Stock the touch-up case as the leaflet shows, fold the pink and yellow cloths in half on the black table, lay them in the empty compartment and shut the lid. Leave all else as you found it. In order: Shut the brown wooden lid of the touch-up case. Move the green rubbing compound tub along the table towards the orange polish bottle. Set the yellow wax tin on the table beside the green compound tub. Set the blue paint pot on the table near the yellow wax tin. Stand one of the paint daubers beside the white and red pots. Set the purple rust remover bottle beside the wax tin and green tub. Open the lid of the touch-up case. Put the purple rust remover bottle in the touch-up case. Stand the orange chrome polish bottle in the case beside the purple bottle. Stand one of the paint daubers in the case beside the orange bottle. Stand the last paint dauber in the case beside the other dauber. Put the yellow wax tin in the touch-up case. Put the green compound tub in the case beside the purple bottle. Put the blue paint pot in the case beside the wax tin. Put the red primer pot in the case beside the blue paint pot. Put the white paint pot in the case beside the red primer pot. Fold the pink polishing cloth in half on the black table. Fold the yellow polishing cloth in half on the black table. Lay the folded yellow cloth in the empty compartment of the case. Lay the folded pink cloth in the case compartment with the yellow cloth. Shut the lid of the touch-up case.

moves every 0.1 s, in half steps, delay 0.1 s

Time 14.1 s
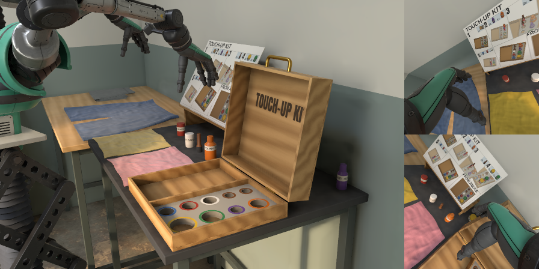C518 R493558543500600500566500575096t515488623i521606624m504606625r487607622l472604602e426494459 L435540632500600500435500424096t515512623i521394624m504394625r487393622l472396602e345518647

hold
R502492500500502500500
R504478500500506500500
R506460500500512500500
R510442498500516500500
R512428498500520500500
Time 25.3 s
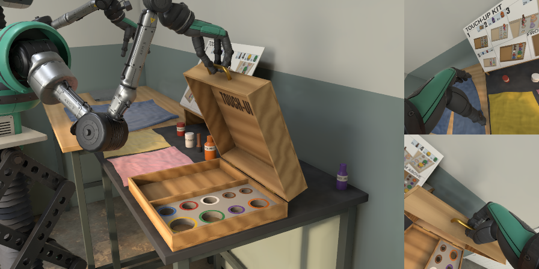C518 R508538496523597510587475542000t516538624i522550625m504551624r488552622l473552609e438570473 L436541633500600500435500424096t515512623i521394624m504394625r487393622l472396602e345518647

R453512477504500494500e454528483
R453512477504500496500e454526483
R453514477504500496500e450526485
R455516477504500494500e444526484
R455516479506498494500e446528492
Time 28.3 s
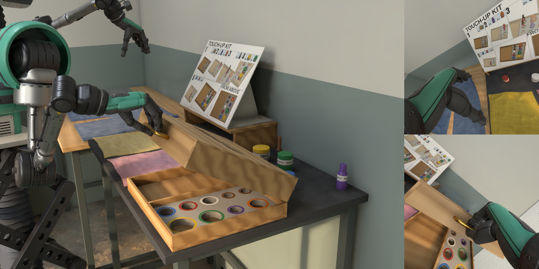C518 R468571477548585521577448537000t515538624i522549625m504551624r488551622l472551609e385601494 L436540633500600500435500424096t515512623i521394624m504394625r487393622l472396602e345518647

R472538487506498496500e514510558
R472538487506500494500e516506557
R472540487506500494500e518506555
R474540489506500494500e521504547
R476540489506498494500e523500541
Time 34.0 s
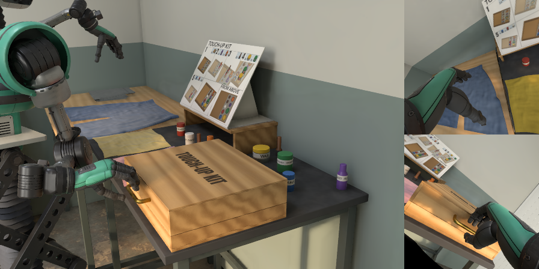C518 R451606469559576528568435533025t515527624i521567625m504567625r488568621l473570609e401602524 L403548655500600500435500424096t515512623i521394624m504394625r487393622l472396602e309526658

R492476496500500504500e488502488 L447512538
R494476498498500508500e490504488 L447512538
R498476498496500508500e492504486 L447512538
R498476498496500508500e492502486 L447512538
R500474500498500510500e492502484 L447510538
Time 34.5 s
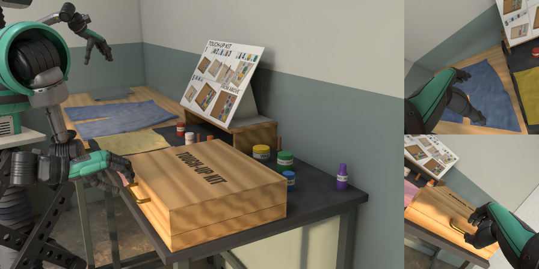C518 R449600468556579527571438534024t515527624i521567625m504567625r488568621l473570609e398603520 L390551665500600500435500424096t515512623i521394624m504394625r487393622l472396602e293529657

R502474500498500510500e492502484 L447512536
R502476500496500508500e493502482 L445512536
R502476500496500508500e493500482 L447512538
R500478500498500508500e493500480 L451512537500502500500
R500480500498500508500e493500480 L457510531
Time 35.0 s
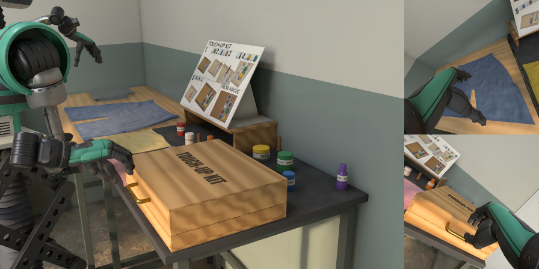C518 R449594467549584524576445536024t515527624i521567625m504567625r488568621l473570609e396603516 L376554675500600500434500424096t515512623i521394624m504394625r487393622l472396602e278530652

R500484500498500506500e494500484 L467506523
R502488498e496500488 L478504515
R502494498500500502500 L490502508
hold
L500500500
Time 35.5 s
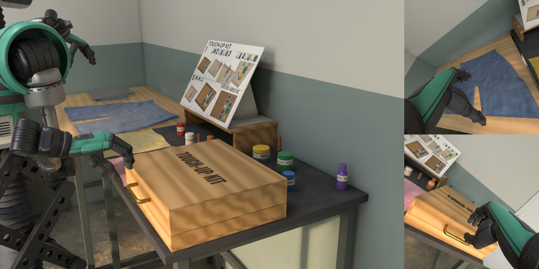C518 R449590467545586523578449536024t515527624i521567625m504567625r488568621l473570609e395603513 L368556680500600500434500425096t515512623i521394624m504394625r487393622l472396602e270530648

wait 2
R502498500
R510492500
R524484503504498502500
R540472503506498504500
R556462506506500506500e525496465
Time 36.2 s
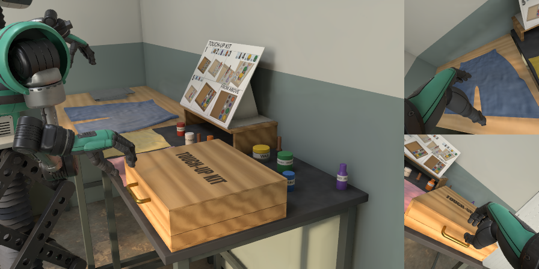C518 R451589468544586524578450536024t515527624i521567625m504567625r488568621l473570609e396603511 L368556680500600500434500425096t515512623i521394624m504394625r487393622l472396602e270530648

R570450512506500508500e529494457
R579440522508500510500e537488451
R587430535508500512500e546484445
R591426547506500516500e550478439
R592424561503502518500e552472438
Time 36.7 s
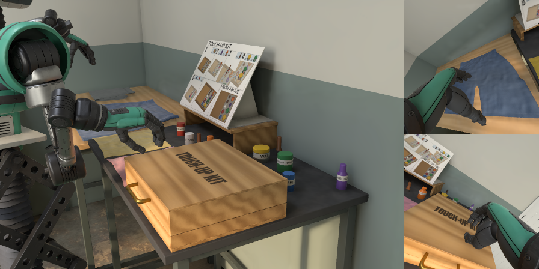C518 R469576472536588530582455534024t515527624i521567625m504567625r488568621l473570609e405601500 L368556680500600500434500425096t515512623i521394624m504394625r487393622l472396602e270530648

R592424575501504520500e554464438
R587430591499508520500e556458438
R579440604495510520500e554452442
R569456614491512520500e552448446
R559470618489514518500e550442449
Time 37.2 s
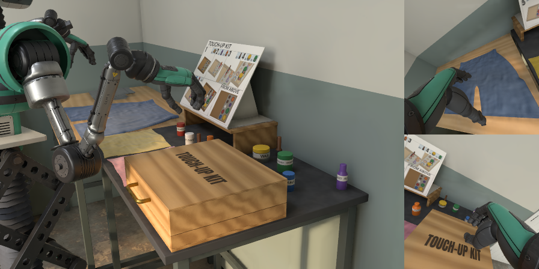C518 R491559492520594529591471531024t515527624i521567625m504567625r488568621l473570609e419591483 L368556680500600500434500425096t515512623i521394624m504394625r487393622l472396602e270530648

R549492615488516516500t500499501e547444455
R539508611486518512500e543442463
R529522603486518510500e539444469
R519532591486518506500e533446473
R514542576488518504500e529450479
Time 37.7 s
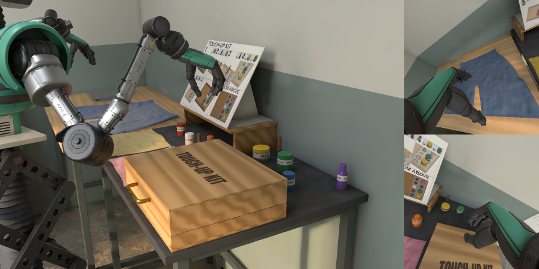C518 R502557521509598515597488520025t515526625i521567625m504567625r488568621l473570609e431576472 L368556680500600500434500425096t515512623i521394624m504394625r487393622l472396602e270530648

R508544562488516502500e525456483
R505542546490512500500e520462489
R501538534492510500500e514470490
R501530522494508500500e512478494
R500518514496504498500e506486496
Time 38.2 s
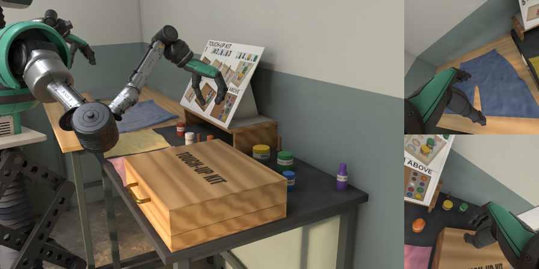C518 R504569535508600503599492508025t515526625i521567625m504567625r488568621l473570609e438564468 L368556680500600500434500425096t515512623i521394624m504394625r487393622l472396602e270530648

R500510506
R500500502500500500500
hold
hold
hold
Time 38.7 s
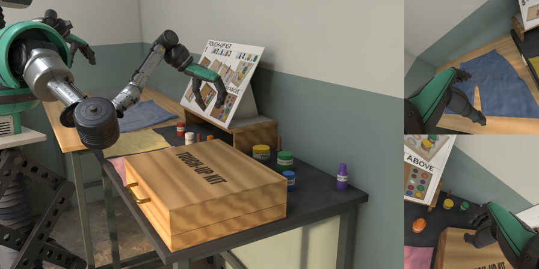C518 R504571537508600501599492506025t515526625i521567625m504567625r488568621l473570609e439562467 L368556680500600500434500425096t515512623i521394624m504394625r487393622l472396602e270530648

hold
R500500504
R498500512502498500500
R495500524502496500500e510498510
R495502532502494502500e514500514
R493502540504492504500e515500518
R491502548506492504500e517498521
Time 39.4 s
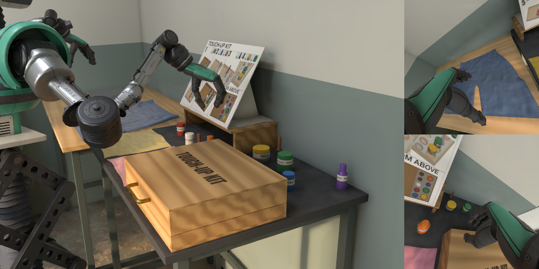C518 R504571541508600502599492509025t515526625i521567625m504567625r488568621l473570609e441562469 L368556680500600500434500425096t515512623i521394624m504394625r487393622l472396602e270530648

R488498554506490502500e521494523
R488498558504490502500e523492525
R486498562504488504500e525490529
R484496566506488504500
R482498565504490502500
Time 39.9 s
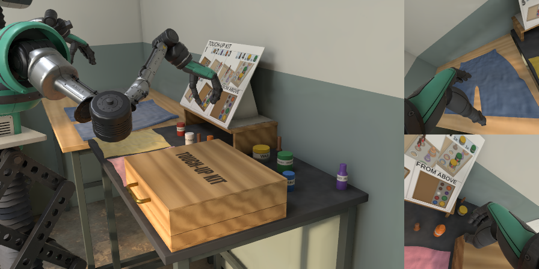C518 R501571555504600506598495517025t515526625i521567625m504567625r488568621l473570609e446560475 L368556680500600500434500425096t515512623i521394624m504394625r487393622l472396602e270530648

R482496561502490502500e527478529
R482494558502490502500e527470525
R484494554502492502500e525468523
R487494548500494500500e523466523
R489494540498496500500e521462521
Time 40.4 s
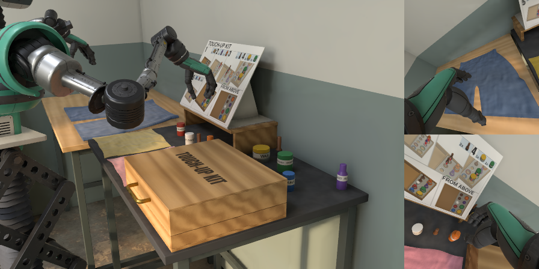C518 R496571571502600508597496526025t515526625i521567625m504567625r488568621l473570609e453554483 L368556680500600500434500425096t515512623i521394624m504394625r487393622l472396602e270530648

R493496530e518460515
R497498522496500500500e516460512
R504498514496502500500e514458508
R508498506496504500500e512456508
R512500498496506500500e508460502
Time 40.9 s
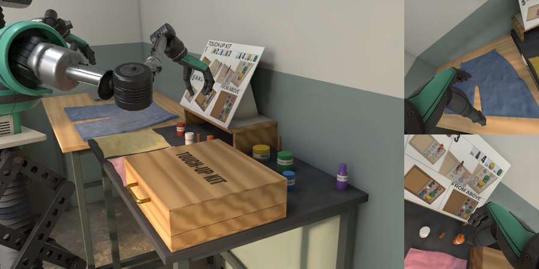C518 R495570579502600505596497527025t515526625i521567625m504567625r488568621l473570609e458544487 L368556680500600500434500425096t515512623i521394624m504394625r487393622l472396602e270530648

R516500492496510500500e504464496
R518502487496510500500e502462494
R519500483498512500500e500466492
R521502477498512502500e498474490
R521502477498512502500e498476492
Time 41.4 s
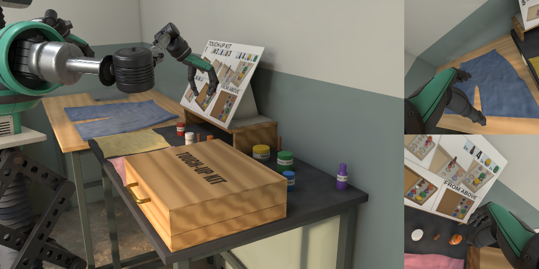C518 R499570576502600501598498519025t515526625i521567625m504567625r488568621l473570609e459534487 L368556680500600500434500425096t515512623i521394624m504394625r487393622l472396602e270530648

R521502475498514502500e498478494
R521502475498512500500e498480494
R517502476500512500500e496482490
R517502476500510502500e496486490
R513500480500510502500e496488490
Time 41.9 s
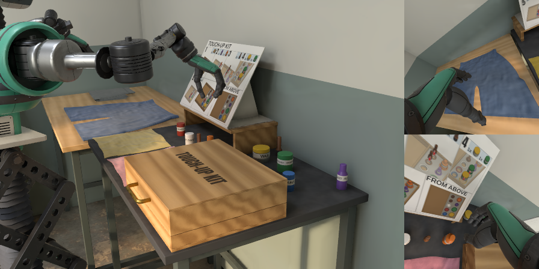C518 R504571570501600500600499508025t515526625i521567625m504567625r488568621l473570609e458529484 L368556680500600500434500425096t515512623i521394624m504394625r487393622l472396602e270530648

R511502482500508502500e498490494
R508502488500506500500
R506502492500504500500
R502500496
hold
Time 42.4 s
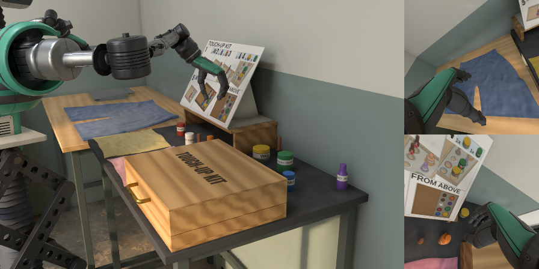C518 R507571566500600500600500502025t515526625i521567625m504567625r488568621l473570609e458527483 L368556680500600500434500425096t515512623i521394624m504394625r487393622l472396602e270530648

R500498498
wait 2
B500499500
B499494500
B497486500
B495476500
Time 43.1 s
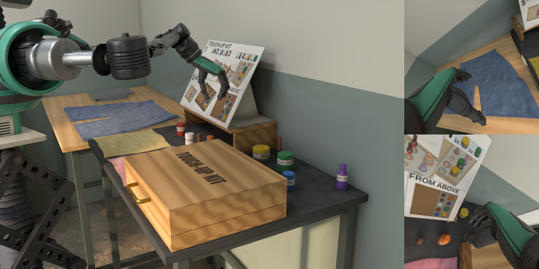C518 R507571565500600500600500501025t515526625i521567625m504567625r488568621l473570609e458527482 L368556680500600500434500425096t515512623i521394624m504394625r487393622l472396602e271530648

B494467499
B492459499
B491454499
B490450500
B490448499
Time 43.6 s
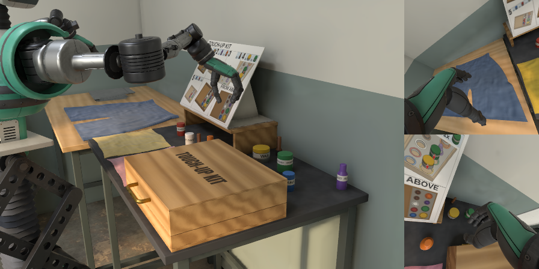C518 R519571551500600500600500501025t515526625i521567625m504567625r488568621l473570609e469527468 L380556666500600500434500425096t515512623i521394624m504394625r487393622l472396602e282530634

B490448499
B491450499
B491453500
B492458500
B493464500
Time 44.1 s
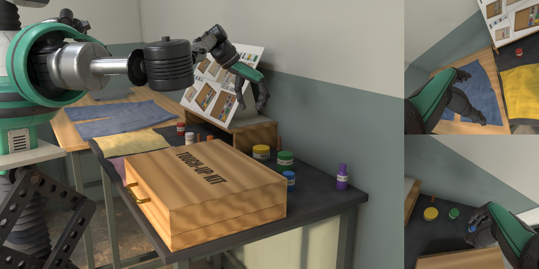C518 R535571529500600500600500501025t515526625i521567625m504567625r488568621l473570609e485527446 L397556644500600500433500425096t515512623i521394624m504394625r487393622l472396602e299530613

B495472499
B496481499
B498491500
hold
hold
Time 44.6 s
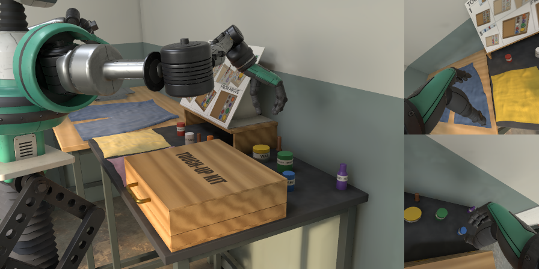C518 R544572518500600500600500501025t515526625i521567625m504567625r488568621l473570609e493527436 L405556633499600500433500425096t515512623i521394624m504394625r487393622l472396602e307530603

hold
hold
hold
R506508502t500497500i500503500m500504500r500503500l500503500
R510514512t500491500i500509500m500509500r500508500l500509500
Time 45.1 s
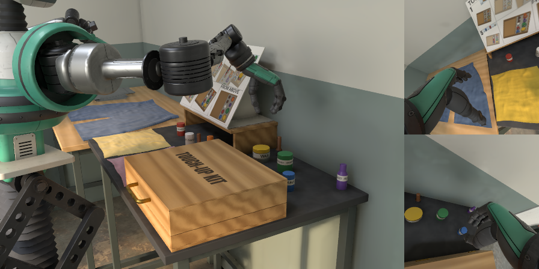C518 R543571519500600500600500501025t515526625i521567625m504567625r488568621l473570609e493527436 L404556634500600500433500425096t515512623i521394624m504394625r487393622l472396602e307530603

R517524521t500486500i500514500m500514500r500513500l500513500
R523534527t500484500i500516500m500516500r500514501l500516500
R529542531t500485500i500514500m500515500r500515500l500513499
R533544533i500509500m500509500
R535546535t500495499l500502499
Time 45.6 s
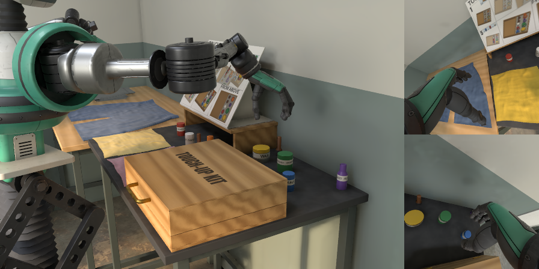C518 R548578524500600500600500501063t515508625i521586626m504586625r488586622l472590609e495528442 L404556634500600500433500425096t515512623i521394624m504394625r487393622l472396602e307530603

R533546535l500502499
R533546535
R533546535
R529550531
R527550529e505510542
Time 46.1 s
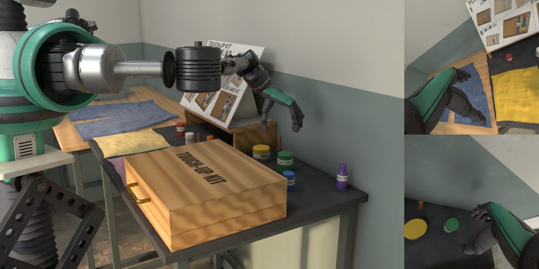C518 R557591533500600500600500501072t515503624i521590626m504590625r488591621l473589609e498531454 L404556634500600500433500425096t515512623i521394624m504394625r487393622l472396602e307530603

R521554523
R517554519
R510560510
R504560504
R500558500
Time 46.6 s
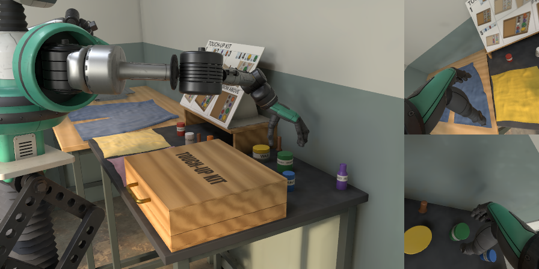C518 R562605538500600500600500501072t515503624i521590626m504590625r488591621l474589609e499536463 L404556634500600500433500425096t515512623i521394624m504394625r487393622l472396602e307530603

R500550500
R500536500
R500522500
R500510500
hold
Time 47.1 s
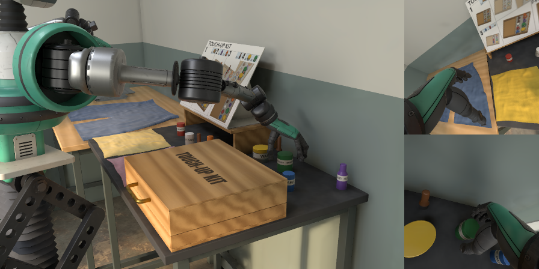C518 R562616539500600500600500501072t515503624i521590626m504590625r488591621l474589609e499540466 L404556634500600500433500425096t515512623i521394624m504394625r487393622l472396602e307530603

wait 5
R498498500
hold
hold
hold
Rt500507500i500495500m500494500r500494500l499496500
Rt500513500i500490500m500489500r500488500l499491500
Rt500513500i500489500m500488500r500487500l499492499
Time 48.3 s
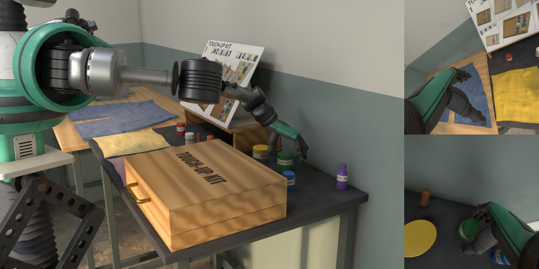C518 R562617539500600500600500501069t515505624i521589626m504589625r488589621l473587610e499540466 L404556634500600500433500425096t515512623i521394624m504394625r487393622l472396602e307530603

Rt500510500i500489500m500490500r500490500l499495498
Rt500503500i500499500m500499500r500496500
Rt501508499i500497499m500499499r500497500l500498500
Rt501514498i500494499m500498499
Rt501515497
